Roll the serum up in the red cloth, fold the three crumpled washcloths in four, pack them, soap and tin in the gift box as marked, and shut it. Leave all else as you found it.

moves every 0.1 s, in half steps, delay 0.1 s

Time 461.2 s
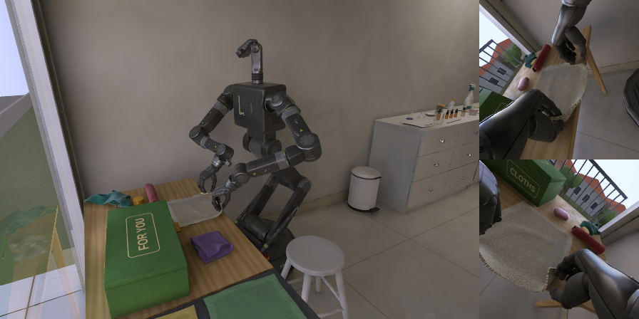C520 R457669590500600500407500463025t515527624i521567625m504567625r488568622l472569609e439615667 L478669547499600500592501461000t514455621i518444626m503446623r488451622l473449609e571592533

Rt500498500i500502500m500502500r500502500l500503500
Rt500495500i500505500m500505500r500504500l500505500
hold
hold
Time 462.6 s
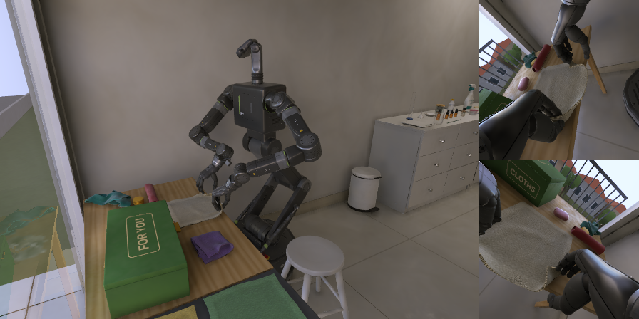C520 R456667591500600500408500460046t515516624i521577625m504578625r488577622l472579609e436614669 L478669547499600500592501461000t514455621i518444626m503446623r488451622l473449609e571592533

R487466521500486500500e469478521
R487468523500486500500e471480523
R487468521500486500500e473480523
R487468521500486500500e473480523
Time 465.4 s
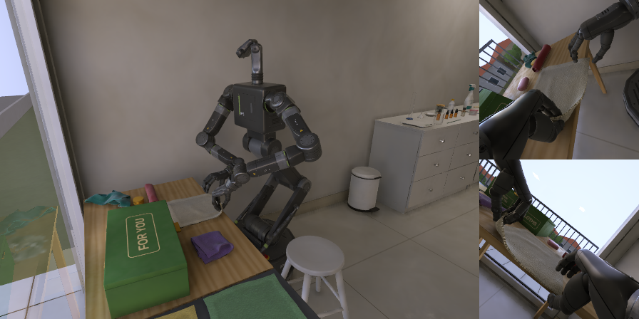C520 R460675595454582466435442451046t515516624i521577625m504578625r488578622l472580609e447627679 L478669547499600500592501461000t514455621i518444626m503446623r488451622l473449609e571592533

R490498496
R492498496
hold
R498498500
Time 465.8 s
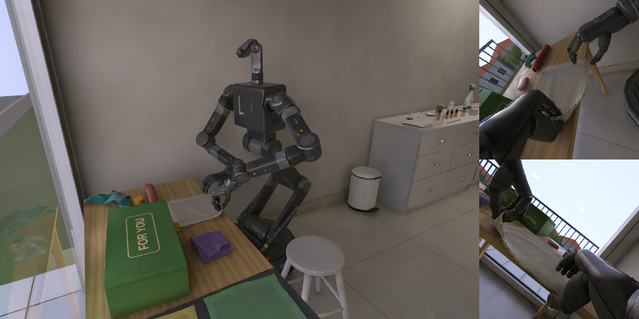C520 R458675594454582465435442451046t515516624i521577625m504578625r488578622l472580609e446627679 L478669547499600500592501461000t514455621i518444626m503446623r488451622l473449609e571592533

hold
hold
R496500498
R492500496t500503501i500497500m500497500r500497500l500498500
Rt501504500i500498500m500499500r500494500l500494500
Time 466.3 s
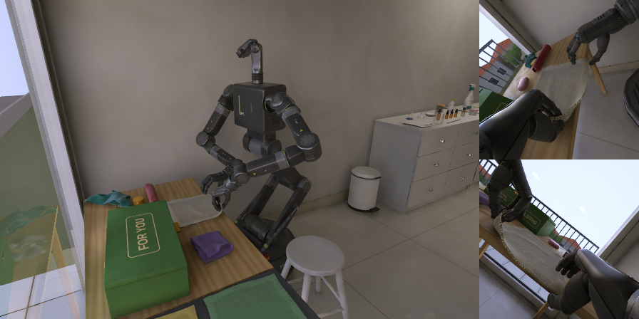C520 R457675593454582466434442451046t515517624i521577625m504577625r488577622l472579609e446626679 L478669547499600500592501461000t514455621i518444626m503446623r488451622l473449609e571592533

R496498500t501511499i500495499m500497499
Rt500502500i500499500m500499500r500498500l500498500
Rt500507499i500496499m500497499r500497500l500497500
R500498502t499499500i500499500m500499500r500499500l500499500
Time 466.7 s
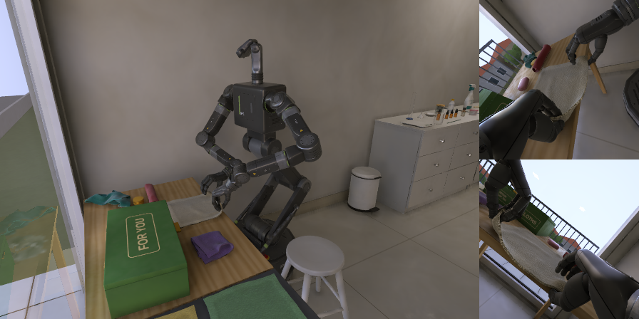C520 R457675593454582465434442451034t515524624i521573625m504574625r488571622l472573610e446626679 L478669547499600500592501461000t514455621i518444626m503446623r488451622l473449609e571592533

Ri499500500r500497500l500497500
Rt500506499i500497500m500499500
R500498502t500499501i500499501r499500500l501500500
Rt500501500i500499500m500499500r500499500l501499500
Rt501507499i500496500m500497500r500498500l500498500
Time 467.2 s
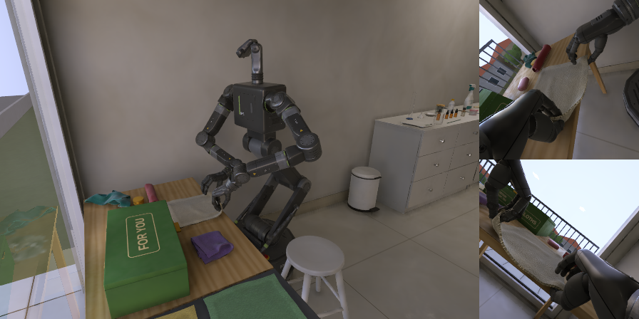C520 R457675593454582465434442451032t515525624i521571625m504573625r487570622l473572610e446626679 L478669547499600500592501461000t514455621i518444626m503446623r488451622l473449609e571592533

Rt500501500i500496500m500496500r500498500
Ri500496500
R498496500m500496500r500499500
Rt500503500m500500501r500497500l500496500
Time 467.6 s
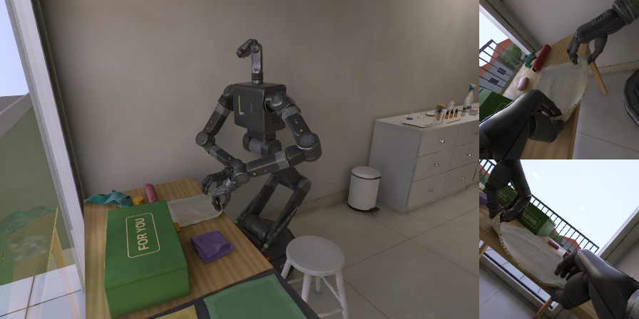C520 R457675593454582465434442451026t515527624i521567625m504569625r487568622l472570610e446626679 L478669547499600500592501461000t514455621i518444626m503446623r488451622l473449609e571592533

Rt500500501m500499500r500499500l500499500
Rt500503500i500498500r500496500l500496500
Rt501511497i500492498m500496499r500496500l501496500
R500498502t500502500i500497500m500496500r500498500l501498500
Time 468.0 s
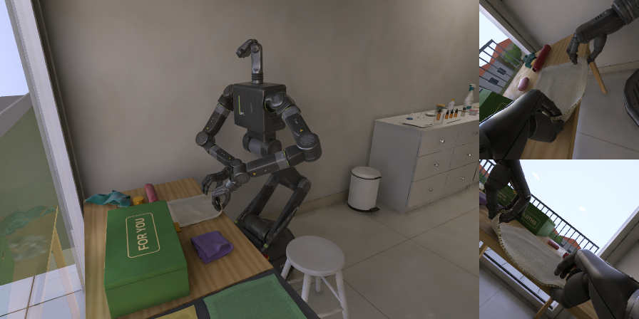C520 R457675593454582465434442451020t515531624i521564625m504567625r487564622l472566610e446626679 L478669547499600500592501461000t514455621i518444626m503446623r488451622l473449609e571592533

Rm500496500
Rt500503499i500499500m499500500r500498500l500498500
Rt500507498i500497499m500499500r500497500l500497500
Rt501509498i500495499r500496500l500496500
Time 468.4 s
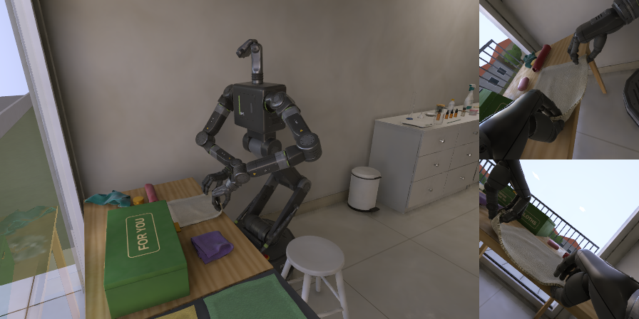C520 R457675593454582465434442451013t516535623i521561624m504565625r487562622l473563610e446626679 L478669547499600500592501461000t514455621i518444626m503446623r488451622l473449609e571592533

Rt500505499i500498500
R498496500t500502500
Rt500502500r500499500l500499500
Rm500499500r500499500
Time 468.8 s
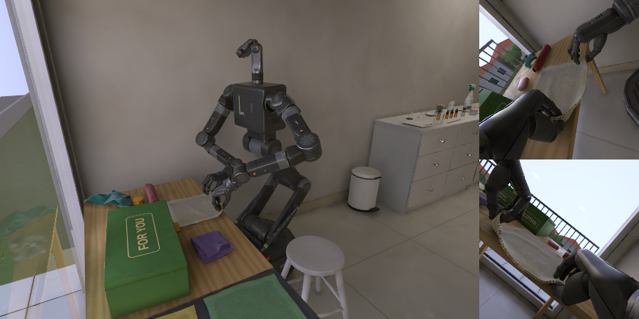C520 R457675593454582466434442451010t516536623i521559624m504564625r487559622l473561610e446626679 L478669547499600500592501461000t514455621i518444626m503446623r488451622l473449609e571592533

Rt500504499i500499500l500499500
Rr500499500l500499500
R498496500m500499500r500499500
Ri500499500l500499500
Rr500499500
R498498502t500503499i500499500m500499500
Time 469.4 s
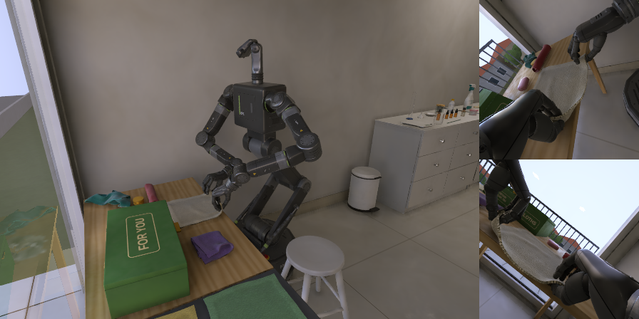C520 R457674593454582465434442451006t516539623i521558624m504562625r487558622l473560610e446626679 L478669547499600500592501461000t514455621i518444626m503446623r488451622l473449609e571592533

Rt500503499i500498499r500499500l500499500
Rt500504499m500498499
Rt500505499i500497499
Rt500506498
Rt500506498i500496499m500499500
Rt500507498i500495499m500498500r500499500
hold
Rl500499500
Rt501508497i499494498m500498499r500499500l500498500
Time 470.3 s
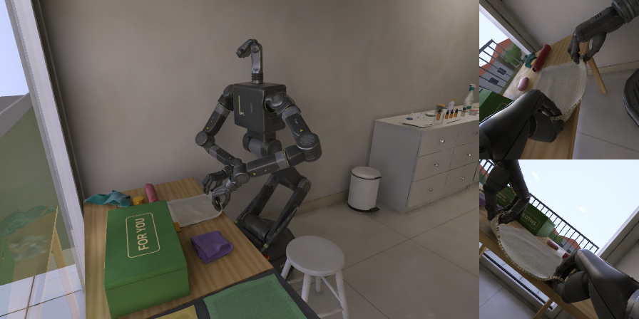C520 R457674593454582465434442451002t516542622i521558625m504559624r488555622l472557610e446626679 L478669547499600500592501461000t514455621i518444626m503446623r488451622l473449609e571592533

Rr500499500
hold
Ri500493498r500499500
R498492500502498498500m500498500
R496480500508496492500
R494472500510494488500
R494470500510494488500m500498499
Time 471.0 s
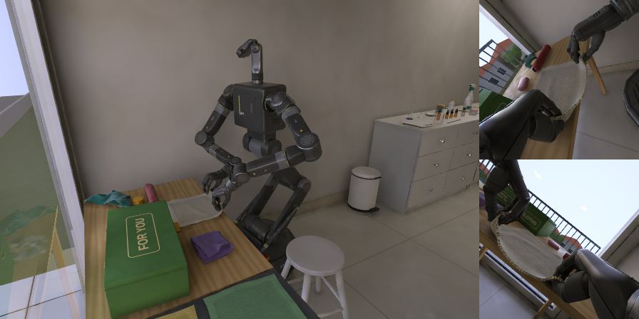C520 R457672593458585468433447448002t516542623i521557625m504559625r488554622l472557610e443624680 L478669547499600500592501461000t514455621i518444626m503446623r488451622l473449609e571592533

R496476500508494490500l500499500
hold
Rt500509497
hold
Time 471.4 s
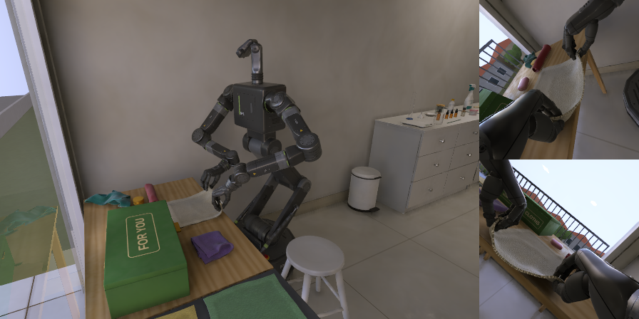C520 R456668593464588470432453444001t516541623i521557625m504558624r488554622l472556610e440622681 L478669547499600500592501461000t514455621i518444626m503446623r488451622l473449609e571592533

hold
Rr500499500
R496492498502498498500 L498490498500498502500
R488478494504496496500e480484495 L492478494502494506500
R480468491504496494500i499493498e472476497 L488468490504492510500
R476468491506494494500 L486464489504490512500
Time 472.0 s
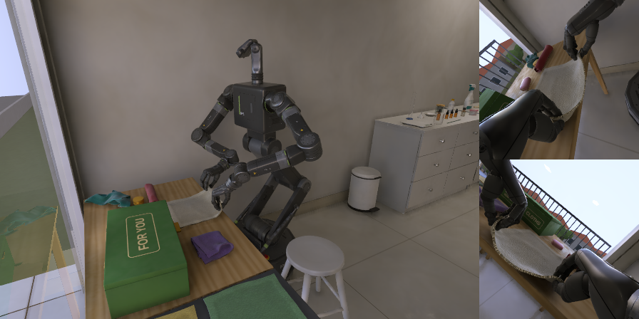C520 R455666592466589471432455442001t516542623i521557625m504559624r488554622l472556609e437620680 L477667546496600501593504464000t514455621i518444626m503446623r488451622l473449609e572591533

R478468491506494494500m500498500 L488464488502488512500
R478468491506494494500 L488466488504488512500
R476470491506494494500 L484468489504490510500
R470476489506494494500t501510496i500492497m500498499l500499500 L477474487502492506500
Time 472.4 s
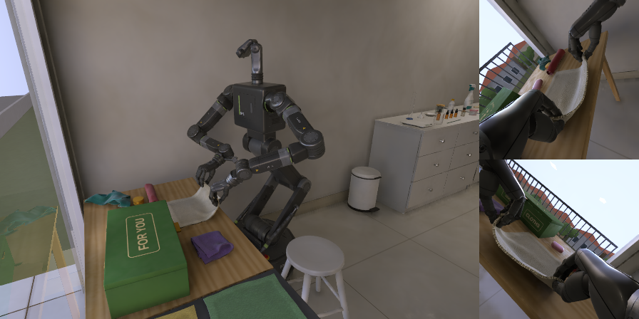C520 R450659590472592474433461437001t516541623i520557625m504558625r488553622l472556609e432615681 L473659543487599504595513472000t514455621i518444626m503446623r488451622l473449609e574588533

R467480487504494494500r500499500 L474480489500492504500
R465480485504496496500e478472497 L471482487500492502500
R467480487504496496500e478472495 L471480487500492502500
R467480487504496496500 L473480487500492504500
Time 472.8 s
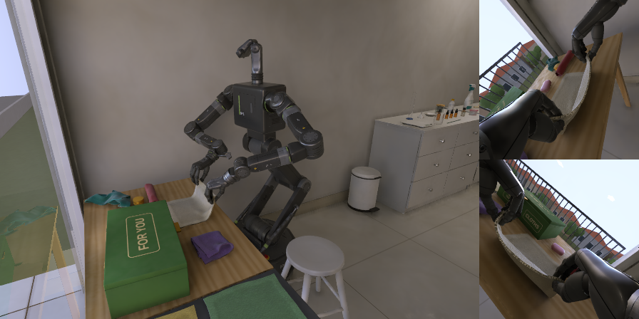C520 R443655586476594476434466433001t516541623i521557625m504558624r488553622l472555609e427609681 L468655540485599504596516477000t514455621i518444626m503446623r488451622l473449609e571589532

R465486487504496496500 L471484487500492504500
R463492485504496496500 L467490485500492504500
R461496484504496496500 L465498485500492504500
R461500486504496496500 L467500485500492502500
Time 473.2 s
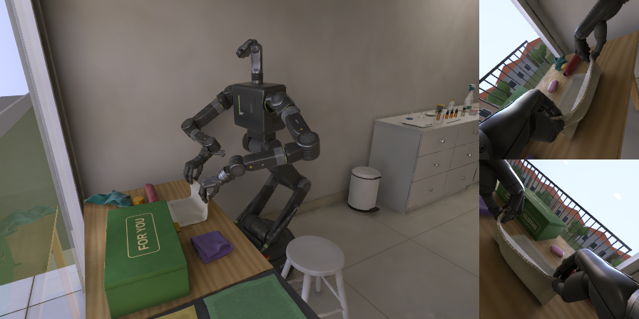C520 R436653583480596479435471430001t516541623i521557625m504558624r488553622l472555609e424606681 L461653537482598503597519483000t514455621i518444626m503446623r488451622l473449609e567592532

R463498485504496496500e488478492 L467500485500492502500
R461498484504498496500 L465498485500492504500
R463504485504498496500 L467504485498492504500e474508501
R465512487504498498500 L469512485498494504500
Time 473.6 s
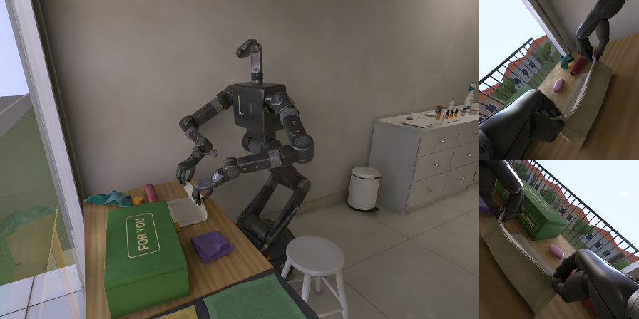C520 R428654579483597481436475428001t516541623i521557625m504557624r488553622l472555609e422602679 L454654533479598503597521489000t514455621i518444626m503446623r488451622l473449609e562594533

R467518487502498498500 L469518487500494504500t504478489
R469520487502498498500 L470518489500494504500
R470518489502498498500 L471518487
R468518489 L471518487500496502500
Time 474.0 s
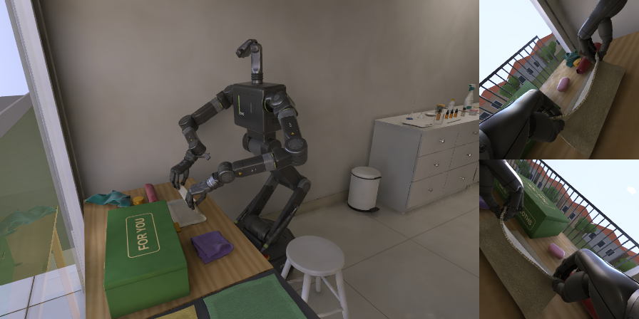C520 R421658576485598483436478426001t516541623i521557625m504557624r488553622l472555609e422601678 L447658530477597502597523493000t514455621i518444626m503446623r488451622l473449609e555598534

R472518489502500498500 L476520491500496504500
R480518493 L482518495
R486518495502500498500 L488520494
R488520496 L488518496498500502500
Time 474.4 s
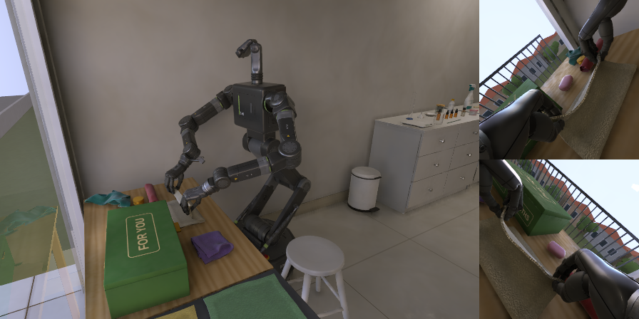C520 R416662574487598485436480426001t516541623i521557625m504557624r488553622l472555609e423602676 L442662528475597502597525494000t514455622i518444626m503446623r488451622l473449609e550601536

R486518497502500498500e502496488 L490518496
R486518497 L488520496
R488514496502500500500 L492514496500498502500
L496506500
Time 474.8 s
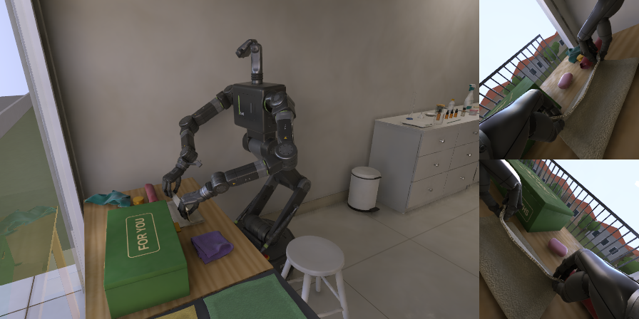C520 R413666573488598486436482425001t516541623i521557625m504557624r488553622l472555609e424601674 L440666526475597501597525494000t514455622i518444626m503446623r488451622l473449609e548603537

hold
hold
hold
hold
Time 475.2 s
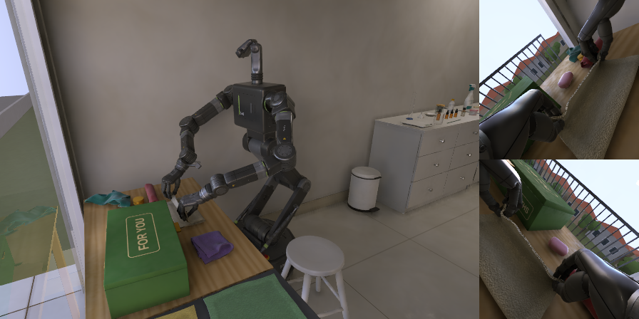C520 R412667572488598487436482425001t516541623i521557625m504557624r488553622l472555609e424602673 L439668526474596501596526495000t514455622i518444626m503446623r488451622l473449609e547604538

hold
hold
R498502500 L498500500
R494506498 L494504498
R494510498 L492508498
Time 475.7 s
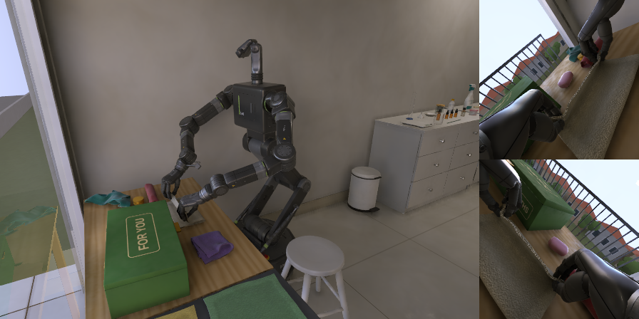C520 R412668572488598487436482425001t516541623i521557625m504557624r488553622l472555609e424602673 L439668526474597501596526495000t514455622i518444626m503446623r488451622l473449609e547604538

R492510498 L492508498
R492508498 L494506498
R494506500 L494506496
R498504502
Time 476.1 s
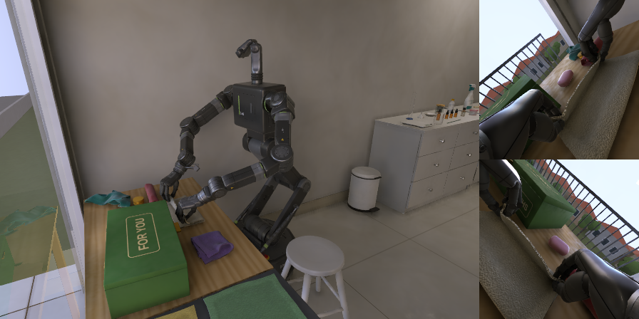C520 R410671571488598487436482425001t516541623i521557625m504557624r488553622l472555609e425603671 L437670525474596502596526495000t514455622i518444626m503446623r488451622l473449609e544606539

R498500502
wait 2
L500498502
hold
Rt500506498i500495498m500499500r500502500l500501500 L500496502t503485493i502515494m501503499r500498500l500498500
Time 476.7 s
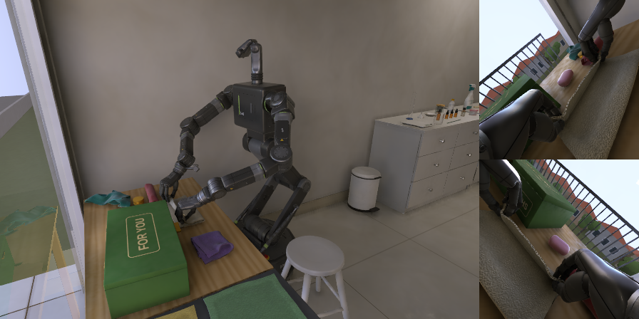C520 R410671571488598487436482425001t516541623i521557625m504557624r488553622l472555609e425603671 L437671525474596501596526495000t514455622i518444626m503446623r488451622l473449609e544606540

Rt499498500i500500499m500502501r500506500l500506500 Lt502499500i503506498m501499501r500494500l500494500
R500496502t499492501i500504500m500504501r500508500l500505499 L500494502t500511503i502496500m501494502r500490500l500489500
R500494502t499491501l500506500 Li501499499m501496502r500492500l500493500
Rt499489502i500507501m500506501r500507500l500507500 L500494502t499516502i500493498m501490501r500492500l499491500
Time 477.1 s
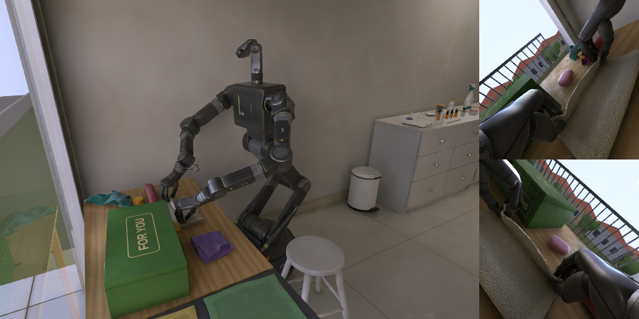C520 R410671571488598487436482425007t515537623i521559625m504559625r488559622l472559609e425603671 L437670525474596501596526495002t515460623i521442626m504443625r488443621l473441609e544606539

R500496502t500495501i500503501m500503501r500504500 L502494502t500506501i501498500m500498501r500498500l500498500
R500496502t500493500i500506500m500506500r500507500l500508500 Lt500507500i500493500m500494500r500494500l500493500
R500492502t500496500 L500494504t500504500i500495501m500495500r500493500l500494500
R498484502 L500486504i500495500l500494500
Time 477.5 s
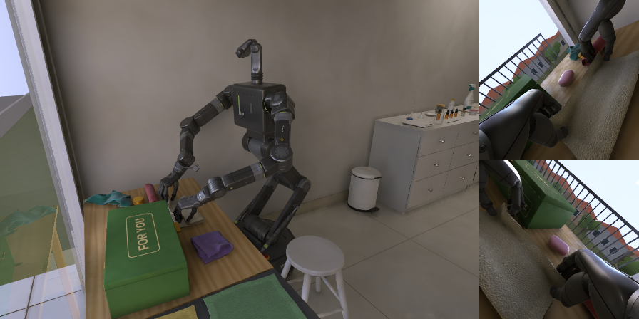C520 R410670571488598487436482425019t515530625i521564626m504564626r488564622l472566609e425603671 L437670525474596501596526495017t515470625i521438625m504438626r488439622l472436609e544606539

R498478502 L500476502m500497500
R498474502 L500472500
R500472502 L502472500
R500472502 L502472502
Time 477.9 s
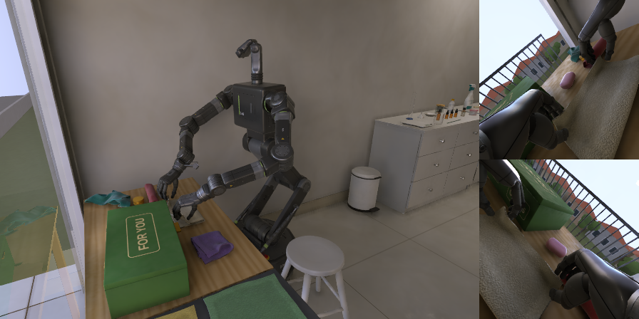C520 R409666571488598487436482425026t515526625i521567625m504567625r488568622l472570609e424600672 L437666524474596501596526495025t515473625i521433625m504433625r488432622l472430609e545603538

R500472502 L502472502
R498472502e488482500 L500474502e502484490
R498470502t500498500i500502500m500502500r500502500l500502500 L502472502500502500500t500502500i500498500m500498500r500498500l500498500
R494466506500504500500t500496500i500504500m500504500r500504500l500504500 L510464502500508496500t500504500i500496500m500496500r500496500l500496500
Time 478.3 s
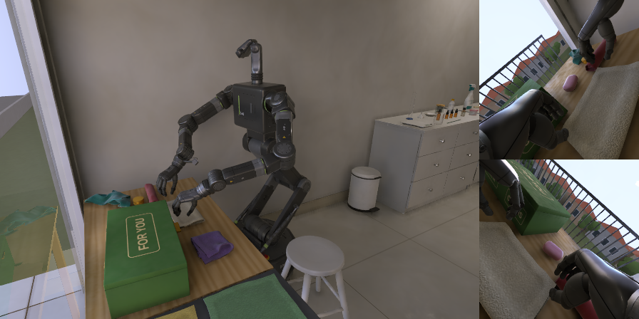C520 R409660571488598487436482425026t515526625i521567625m504567625r488568622l472570609e421597673 L437660524474596501596526495025t515473625i521433625m504433626r488432622l472430609e547600535

R492460508500508500500t500498500i500502500m500502500r500501500l500502500 L518456501498512490500t501502500i500498500m500499500r500499500l500498500
R492456510500508500500t500494500i500506500m500506500r500506500l500506500 L520452499498514488500t501506500i500494500m500494500r500494500l500494500
R492454510500508500500t500498500i500502500m500502500r500502500l500502500 L522456503500516488500t500502500i500498500m500498500r500499500l500498500
R490454510500510500500t500493500i500507500m500507500r500507500l500507500 L522454501500516490500t500507500i500493500m500493500r500493500l500493500
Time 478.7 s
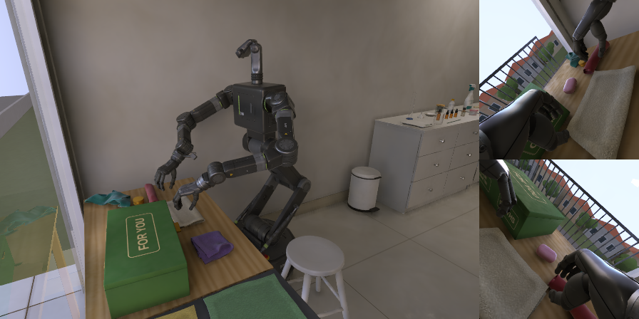C520 R408652572487598487433482428035t515522625i521572625m504572625r487572622l472575609e419594674 L441652524480598502597520486034t515477625i521428625m504428626r488428622l472425609e548595533

R492458508500510500500t500494500i500506500m500505500r500505500l500506500 L520456501498516490500t500506500i500495500m500494500r500494500l500495500
R496474506i500505500m500505500r500505500e494484500 L512472502t500506500i500495500
hold
hold
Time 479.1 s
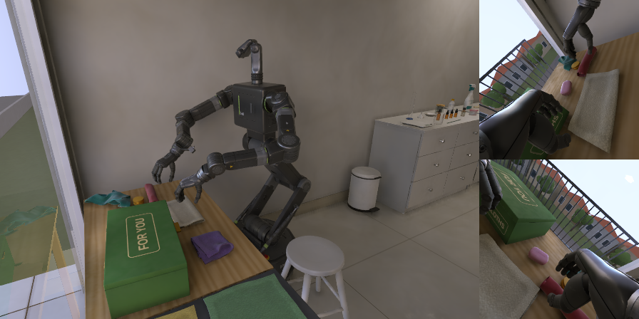C520 R406645573487598488429482432047t514516625i521578625m504578625r487578622l472581609e418591674 L444645524486599503596514477047t515484625i521422625m504422626r487421622l472420609e549592531

hold
hold
hold
R492492504498500500500 L493506516498514498500l500499500
R482486505 L485514531496528496500t500501500i500499500
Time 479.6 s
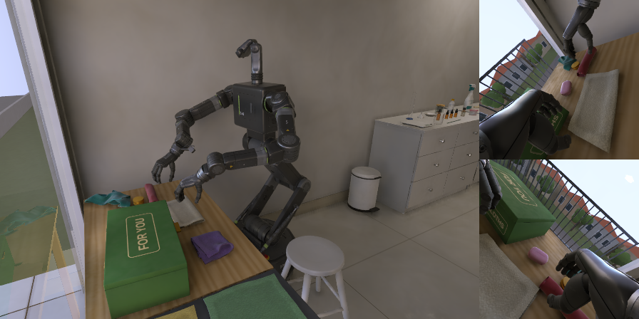C520 R406646573487598488429482432048t514515625i521578625m504578625r487579622l472581609e418591675 L444646524486599503596514477048t515485625i521422625m504421626r487421622l472420609e548592531

R476484505498498502500 L480518539496532496500
R478484505496498502500 L479518537496532496500
R478484505496498502500 L481518537496532496500
R478482505498498504500 L481518537494532498500m500499500r500499500l500499500
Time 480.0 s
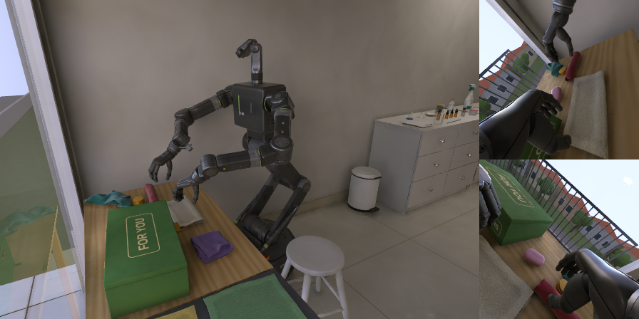C520 R401643574486598486430480432048t514515625i521578625m504578625r487579622l472581609e417590677 L440650531490599503588510454049t515485625i521421625m504421626r487421622l472419609e538595534

R480484505498498504500 L481520537494532498500
R478484505496498502500 L481520537496532496500t500501500i500499500
R478484505496498502500 L481518537496530496500
R478484505498498502500 L481518537494532496500r500499500
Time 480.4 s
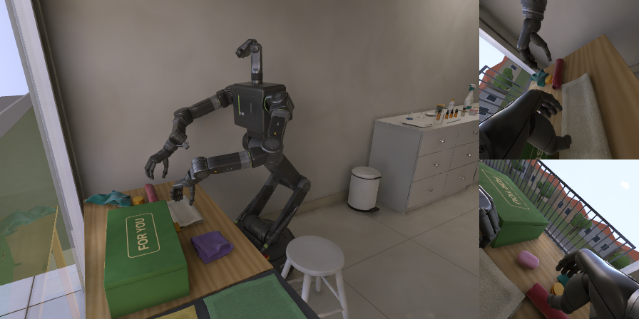C520 R396640574484597484431477431048t514515625i521578625m504578625r487579622l472581609e415588678 L436655539493600502575507434050t515486625i521421625m504420626r487420622l472418609e529597538

R480484505498498502500 L481518537494532496500
R480484505498498502500 L481518537496532496500m500499500l500499500
R480484505496498502500 L481518537496532496500e443494524
R480486505496498502500 L483520535496530496500
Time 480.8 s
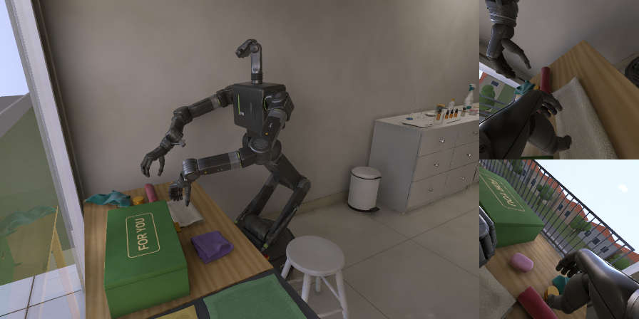C520 R392637575483597483433476430048t514515625i521578625m504578625r487579622l472581609e414587680 L432659546495600500557502418051t515486625i521420625m504420626r487419622l472418609e517597543

R486490505498498502500 L491520522496518498500
L496520510
L502522504
L502522504
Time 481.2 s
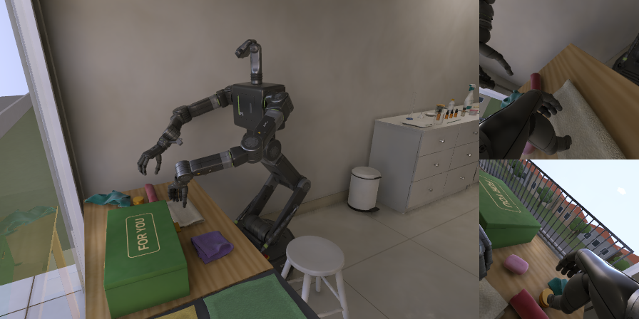C520 R389635575482597481434474430048t514515625i521578625m504578625r487579622l472581609e414586681 L430664550497600498548500412051t515486625i521420625m504420626r487419622l472417609e512598546

L500520502
L500520504
L500520504
L500522504
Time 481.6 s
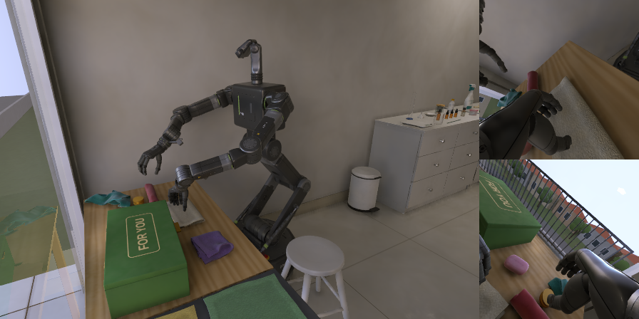C520 R389636575482597481434474430048t514515625i521578625m504578625r487579622l472581609e414586681 L430669551497600498548500412051t515486625i521420625m504420626r487419622l472417609e511600548

L500520502
L502520504
hold
L502504502
